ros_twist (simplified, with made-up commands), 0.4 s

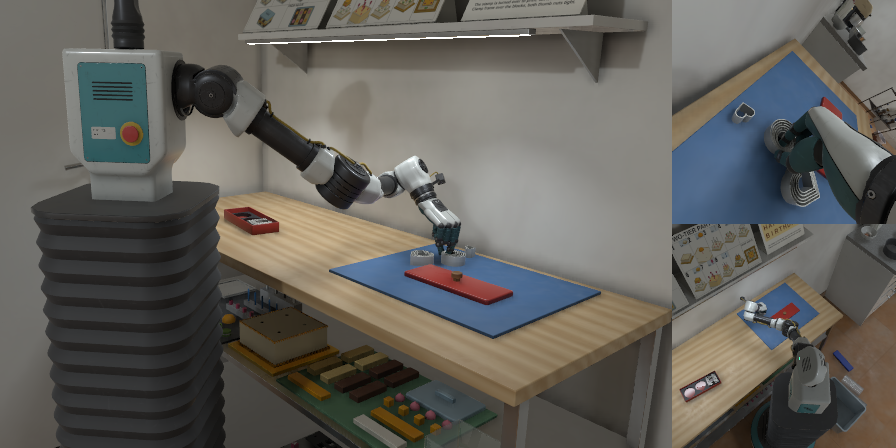R 278 -702 35, 0 0 -100, -64 -77 0, 0, tips 15 39 124, 16 56 126, 7 44 66, -10 40 58, -21 40 53. Base. Camera -1308 -559 500, 97 9 -25, 9 -100 1

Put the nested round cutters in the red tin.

twist: {linear: {x: 0.000, y: 0.000, z: 0.005}, angular: {x: 0.00, y: 0.00, z: 0.00}}
gripper: {position: 0.000}
thumb: {thumb_x: 0.000, thumb_y: 0.000, thumb_z: 0.000}
index: {index_x: 0.000, index_y: 0.000, index_z: 0.000}
middle: {middle_x: 0.000, middle_y: 0.003, middle_z: -0.004}
ring: {ring_x: 0.001, ring_y: 0.003, ring_z: -0.003}
little: {little_x: -0.001, little_y: 0.003, little_z: -0.003}
cmd_vel: {linear: {x: 0.000, y: 0.000}, angular: {z: 0.000}}
